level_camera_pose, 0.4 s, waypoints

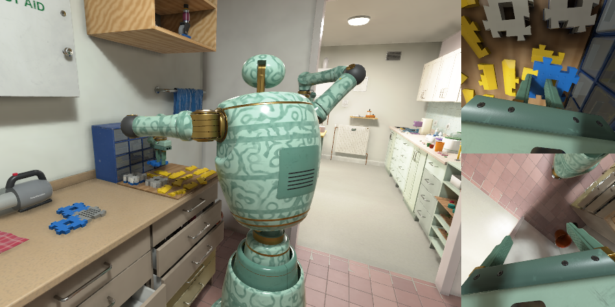R 409 117 1391, 0 100 0, -86 0 -51, 110. L -354 362 1236, -1 100 1, -85 -1 53, 27. Base. Camera 445, 1 24 97, 100 -4 0
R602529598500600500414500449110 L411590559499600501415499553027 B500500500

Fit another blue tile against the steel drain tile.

L405590538500600500401500510013
